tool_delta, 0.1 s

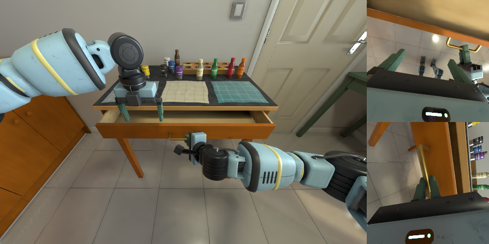R 17 413 348, -34 47 81, 0 -87 50, 12. L -139 278 333, 0 100 0, 100 0 0, 110. Base. Head 0 42. Camera 1185, 0 67 74, 100 0 0

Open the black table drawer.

R505489480500500501488 L499500499500500500500 B500500500
